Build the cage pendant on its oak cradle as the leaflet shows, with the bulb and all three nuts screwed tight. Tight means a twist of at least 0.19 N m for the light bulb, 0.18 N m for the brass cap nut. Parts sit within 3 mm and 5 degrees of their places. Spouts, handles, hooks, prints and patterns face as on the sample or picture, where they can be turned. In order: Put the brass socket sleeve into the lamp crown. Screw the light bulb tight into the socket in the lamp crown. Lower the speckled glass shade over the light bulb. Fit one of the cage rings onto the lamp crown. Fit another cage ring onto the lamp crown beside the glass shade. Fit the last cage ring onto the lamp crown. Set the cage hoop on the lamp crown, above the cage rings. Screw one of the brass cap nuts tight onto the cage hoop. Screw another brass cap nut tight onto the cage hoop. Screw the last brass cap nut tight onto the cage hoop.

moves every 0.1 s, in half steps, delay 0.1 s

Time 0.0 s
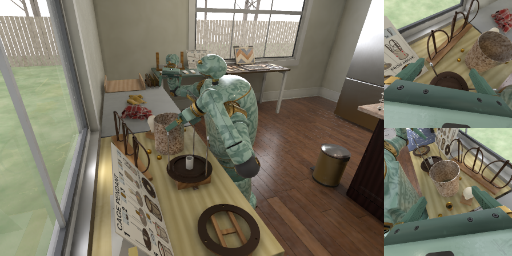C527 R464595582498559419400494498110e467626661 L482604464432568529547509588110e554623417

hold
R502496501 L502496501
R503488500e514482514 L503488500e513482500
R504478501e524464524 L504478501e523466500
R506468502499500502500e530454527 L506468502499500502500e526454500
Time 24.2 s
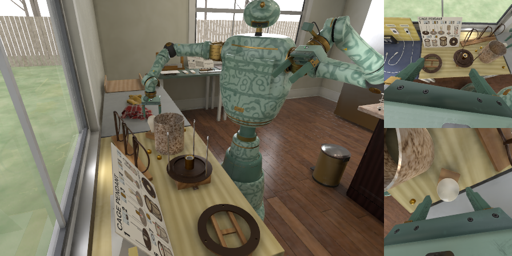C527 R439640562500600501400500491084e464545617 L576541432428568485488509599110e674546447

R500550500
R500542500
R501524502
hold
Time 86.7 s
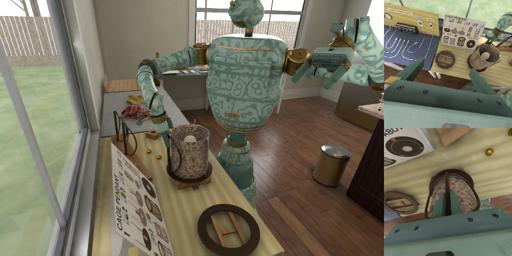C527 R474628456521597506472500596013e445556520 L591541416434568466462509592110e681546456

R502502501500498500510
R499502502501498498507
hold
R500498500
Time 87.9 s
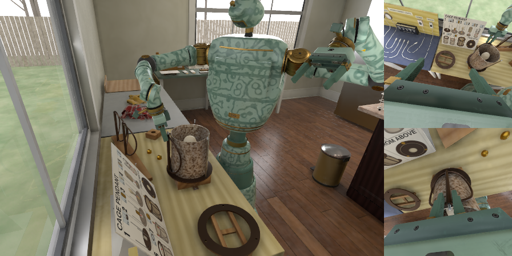C527 R472617455522597507471500596020e444550521 L591541416434568466462509592110e681546456

hold
hold
R500498500
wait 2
R499478502
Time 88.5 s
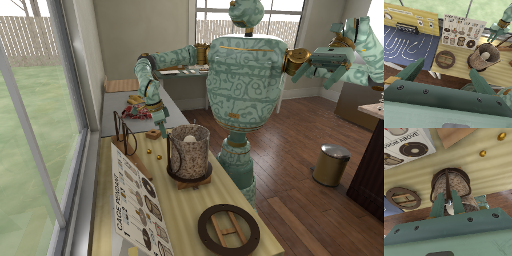C527 R471614455522597507471500596020e444549521 L591541416434568466462509592110e681546456

R495454504499500502511
R474438519499496502500
R450438535500492500500
R426452551500490500500
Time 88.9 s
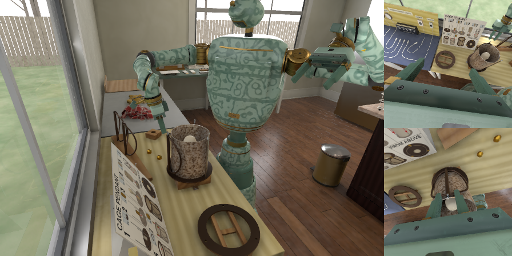C527 R469606456521598507470500595031e442545523 L591541415434568466462509592110e681546456

R414474560499490502500
R410492562499490502500
R409502564502490501500
R409508564502490501500
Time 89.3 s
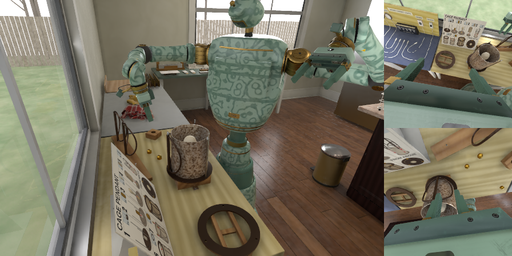C527 R452600468520598508463500593031e437540536 L591541416434568466462509592110e681546456

R410514562501490503500
R412520563499490502500
R412524563499492502500
R414530560501492503500
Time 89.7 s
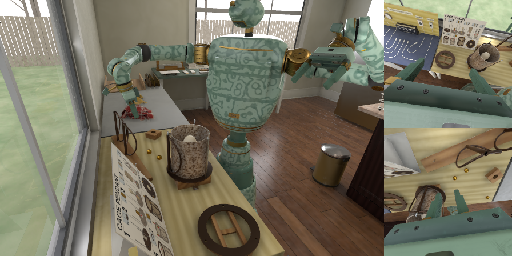C527 R433603481519598509456500590031e435540547 L591541416434568466462509592110e682546456

R415536558501490503500
R419542556501490503500
R426546551499490502500
R449542537499492502500
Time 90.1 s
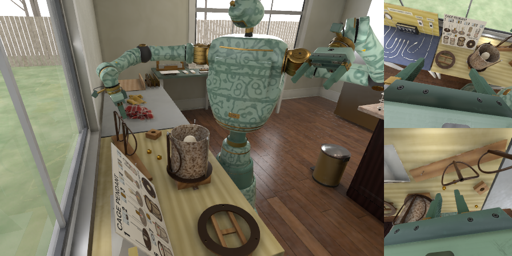C527 R415610494517598511450499587031e434542553 L591541416434568466462509592110e682546456

R472532518
R490518505501498503500
R496510502e500494496
Re499496497
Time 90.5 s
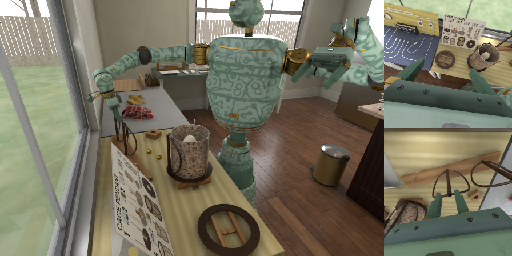C527 R408617499516598511447499585031e434545554 L591541416434568466462509592110e681546456

hold
hold
R500500500
R500500500
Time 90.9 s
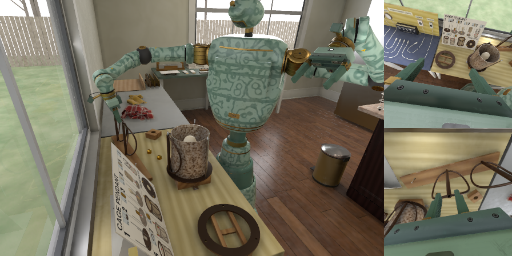C527 R408618499516598511447499585031e434544553 L591541416434568466462509592110e681546456

hold
R500502500
R503516502501498498500
R507532504
R509544505
R509550505
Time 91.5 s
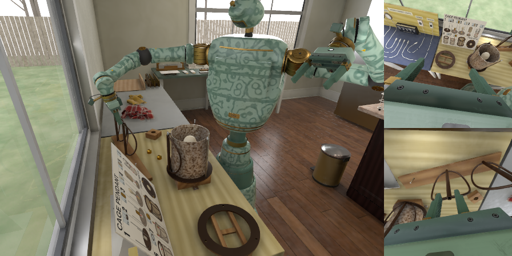C527 R408621499516598512446499584031e434546553 L591541416434568466462509592110e681546456

R509552505
R509550505
R509544505
R507536504
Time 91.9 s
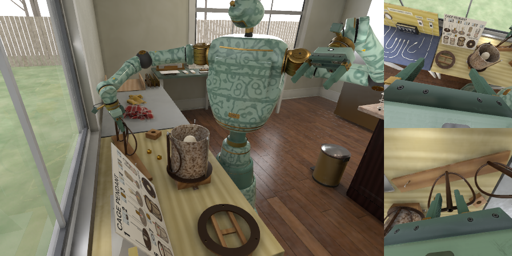C527 R410632501516598512446499584031e434550552 L591541416434568466462509592110e681546456

R505522503
hold
hold
R499498502500500500469
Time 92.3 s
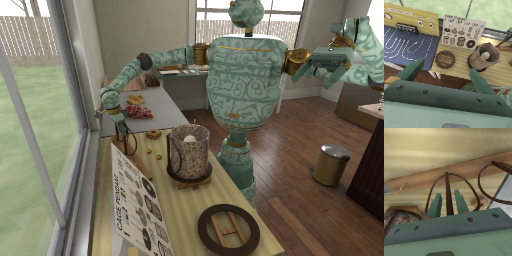C527 R411637501516598512446499584031e435552551 L591541416434568466462509592110e681546456

hold
hold
hold
hold
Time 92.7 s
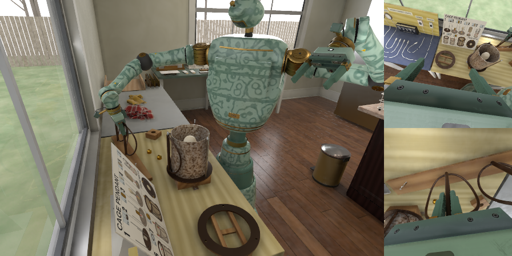C527 R411637501516598512446499584013e435552551 L591541416434568466462509592110e681546456

hold
R500478500
R502450501
R503418499498496499500
R508396498500490500500
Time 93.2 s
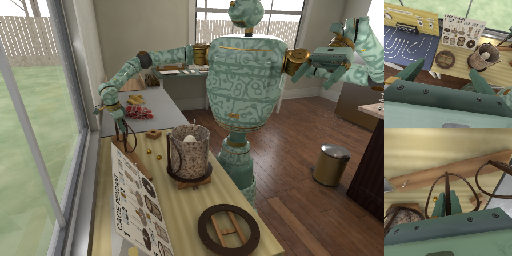C527 R411631501516598512446499584013e434550553 L591541415434568466462509592110e681546456

R523390489500478500500
R543396479500466500500
R561408469501462498500
R573418465501462498500e500462484
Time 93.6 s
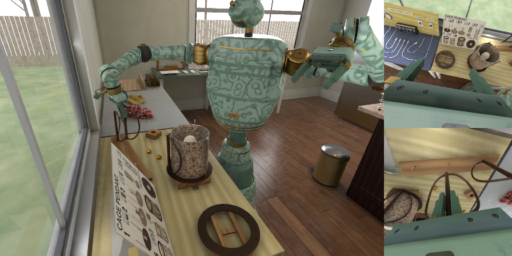C527 R417609498513598515431499573013e434542557 L591541416434568466462509592110e681546456

R581426460501460498500
R584432458501460498500
R588438456501460498500
R591442455500460500500
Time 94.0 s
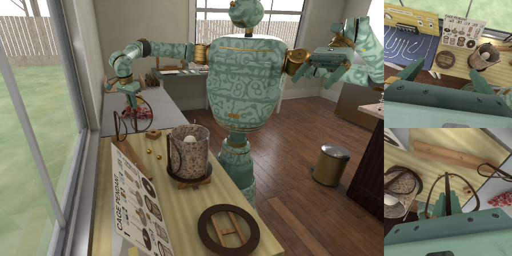C527 R433594489510598518414499551013e434535552 L591541416434568466462509592110e681547456

R593446456500462500500
R594448454501462498500
R595452452501462498500
R595456452501460498500
